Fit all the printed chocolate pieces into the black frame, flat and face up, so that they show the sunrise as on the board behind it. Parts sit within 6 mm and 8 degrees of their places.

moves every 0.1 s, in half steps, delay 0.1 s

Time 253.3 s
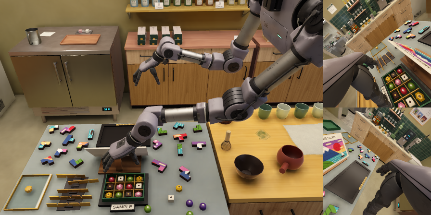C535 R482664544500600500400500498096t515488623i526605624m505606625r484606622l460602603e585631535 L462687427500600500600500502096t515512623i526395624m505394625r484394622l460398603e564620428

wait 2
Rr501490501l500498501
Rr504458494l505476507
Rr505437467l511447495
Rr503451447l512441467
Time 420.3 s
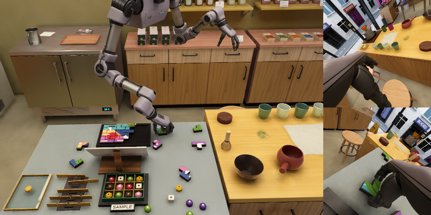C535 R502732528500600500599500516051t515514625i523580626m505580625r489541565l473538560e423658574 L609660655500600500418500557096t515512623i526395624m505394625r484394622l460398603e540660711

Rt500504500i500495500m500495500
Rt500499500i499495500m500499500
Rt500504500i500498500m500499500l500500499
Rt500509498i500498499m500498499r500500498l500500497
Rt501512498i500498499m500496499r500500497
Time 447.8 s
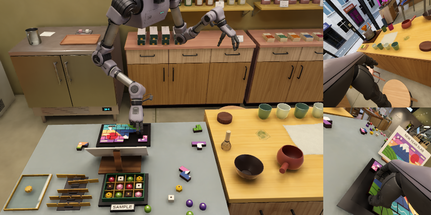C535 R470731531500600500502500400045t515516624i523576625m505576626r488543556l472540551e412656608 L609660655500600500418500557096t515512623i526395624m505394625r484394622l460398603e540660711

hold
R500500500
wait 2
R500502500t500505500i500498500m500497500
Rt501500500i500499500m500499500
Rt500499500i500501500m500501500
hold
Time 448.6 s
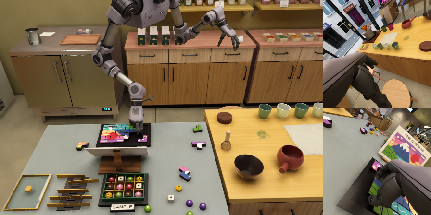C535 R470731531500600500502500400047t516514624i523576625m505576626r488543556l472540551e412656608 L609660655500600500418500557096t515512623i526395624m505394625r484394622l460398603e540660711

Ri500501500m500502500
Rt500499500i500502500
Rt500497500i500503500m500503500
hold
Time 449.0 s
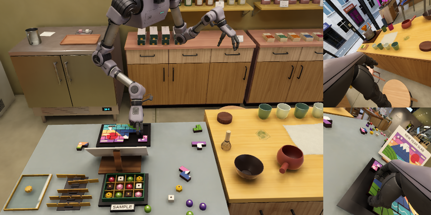C535 R470731531500600500502500400050t515513624i523578625m505578626r488543556l472540551e412656608 L609660655500600500418500557096t515512623i526395624m505394625r484394622l460398603e540660711

Rt500499500i500502500m500503500r500498504l500498504
Rt500501500r500499505l501498505
R500498500t499500500i500502500r500500506l501498505
R500490500t499500500r500499506l500499504
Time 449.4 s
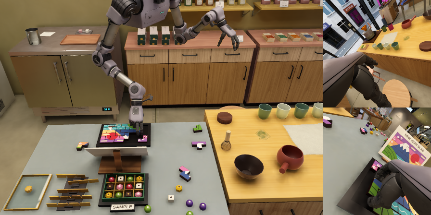C535 R470731531500600500502500400054t515512624i524581625m505581626r488541560l473538555e412656608 L609660655500600500418500557096t515512623i526395624m505394625r484394622l460398603e540660711

R500480500t500499500m500501499l500500503
R500478500r500499503
R504480499502496499500l500500501
R523482500502486499500
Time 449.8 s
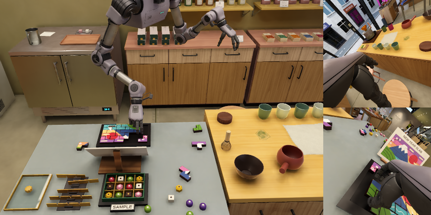C535 R470727531500600500502500400056t515511624i524582625m505582625r489540565l473538559e411655607 L609660655500600500418500557096t515512623i526395624m505394625r484394622l460398603e540660711

R547484502500472500500
R580492502500452500500
R602498502500438500500
R612498502500432500500
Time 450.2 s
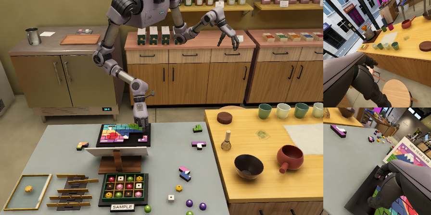C535 R482725531500600500527500404056t515511624i524582625m505582625r489540566l473538559e417658607 L609660655500600501418500557096t515512623i526395624m505394625r484394622l460398603e540660711

R614498504500432500500
R614500504500430500500
R616500504502428499500
R616498504502428499500
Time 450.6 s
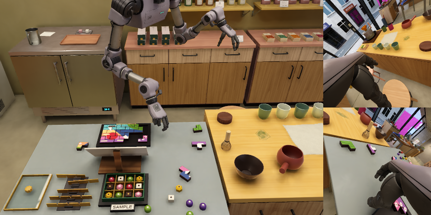C535 R505725532499600500569500428056t515511624i524582625m505582625r489540566l473538559e432664603 L609660655500600501418500557096t515512623i526395624m505394625r484394622l460398603e540660711

R615498503502430499500
R615500503502430499500
R615500503502430499500
R614500504502430499500
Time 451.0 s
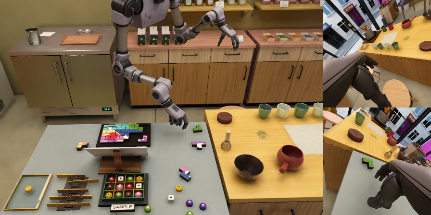C535 R529725533500600500595500469056t515511624i524582625m505582625r489540566l473538559e451666593 L609660655500600501418500557096t515512623i526395624m505394625r484394622l460398603e540660711

R609500505502432499500
R590506502502446499500
R558512501500464500500
R527514502500482500500
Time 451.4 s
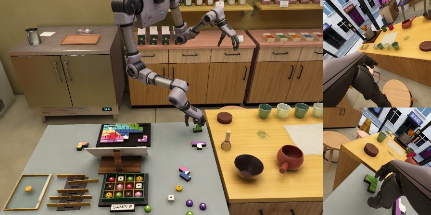C535 R549726533500600500599500511056t515511624i524582625m505582625r489540566l473538559e469664583 L609659655500600500418500557096t515512623i526395624m505394625r484394622l460398603e540660711

hold
hold
R498500501500500500500
hold
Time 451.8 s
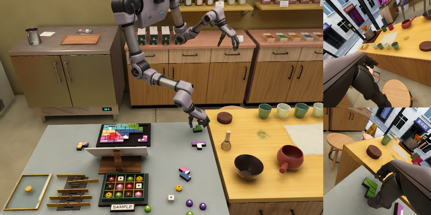C535 R551727534500600500599500516056t515511624i524582625m505582625r489540566l473538559e471663582 L609660655500600500418500557096t515512623i526395624m505394625r484394622l460398603e540660711

hold
R500506500
R500514500
R500520500
R500522500
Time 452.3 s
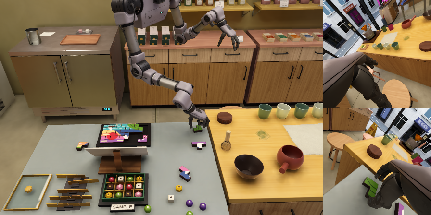C535 R551729534500600500599500516056t515511624i524582625m505582625r489540566l473538559e471663582 L609660655500600500418500557096t515512623i526395624m505394625r484394622l460398603e540660711

R500518500
R500512500
R502506499
hold
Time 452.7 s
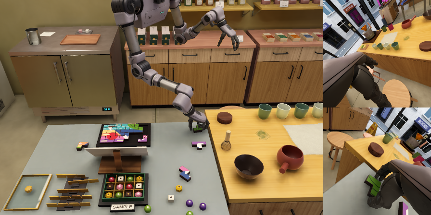C535 R551732534500600500599500516056t515511624i524582625m505582625r489540566l473538559e472663581 L609660655500600500418500557096t515512623i526395624m505394625r484394622l460398603e540660711

R500500500
hold
Rt500502500i500498500m500499500
Rt500505500i500495500m500495500
Rt500505500
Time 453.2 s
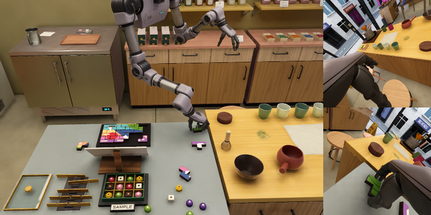C535 R551732534500600500599500516054t515512624i524581625m505582625r489540566l473538559e472663581 L609660655500600500418500557096t515512623i526395624m505394625r484394622l460398603e540660711

Rt500505500i500495500m500495500
Rt500499500i500495500m500495500
Rt500501500i500499500m500500501
Rt500506500i500499500m500499500r500500499l500500499
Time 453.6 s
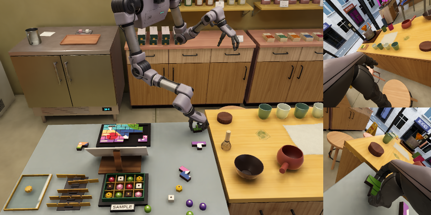C535 R551732534500600500599500516047t515514624i523576626m505576625r489540566l473538559e472663581 L609660655500600500418500557096t515512623i526395624m505394625r484394622l460398603e540660711

Rt501512498i500498499m500498499r500500497l500500497
Rt501510499m500496499
R500494500t501510499i500494500m500494499r500500497l500500498
R500486500t501509499i499493500r500500497l500500498
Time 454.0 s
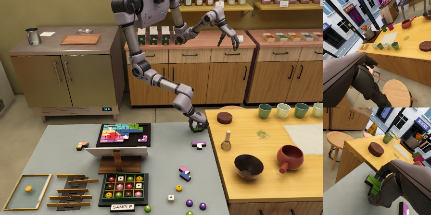C535 R551732534500600500599500516046t515517624i523577625m505577625r489540563l473538556e472663581 L609660655500600500418500557096t515512623i526395624m505394625r484394622l460398603e540660711

R500474500l500500498
R500468500i500495499r500500497l500500498
R500472500
R497482500500498500500r500501497l500501498
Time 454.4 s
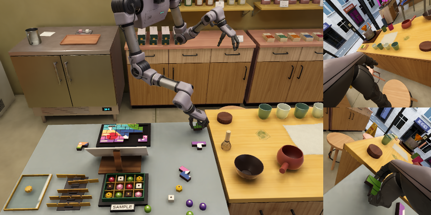C535 R551727534500600500599500516045t515516624i523576626m505576625r489540559l473538554e471663582 L609660655500600500418500557096t515512623i526395624m505394625r484394622l460398603e540660711

R486486501500492500500
R470486500500482500500
R448490502500472500500t500510499r500501499l500501499
R434496503500464500500
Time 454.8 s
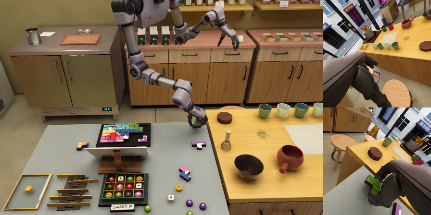C535 R547724534500600500597500525045t515516624i523576625m505576625r488541557l473539552e466664580 L609660655500600500418500557096t515512623i526395624m505394625r484394622l460398603e540660711

R425502504500460500500
R427502503500460500500r500501499l500501499
R427500503503460500500
R427500503503460500500
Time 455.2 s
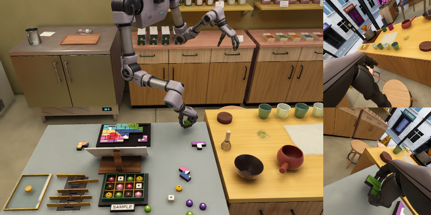C535 R532724535501600499587500550045t515516624i523576625m505576625r488543556l472540551e455663575 L609660655500600500418500557096t515512623i526395624m505394625r484394622l460398603e540660712

R426500501501460502500
R424502503500458500500
R425500504500458500500
R427500503501460502500
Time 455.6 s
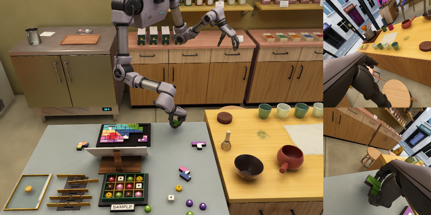C535 R517724535501600500569500573045t515516624i523576625m505576625r488543556l472540551e445662570 L609660655500600500418500557096t515512623i526395624m505394625r484394622l460398603e540660712

R427500503501460502500
R428500505501460502500
R428500505500460500500
R427502503500460500500
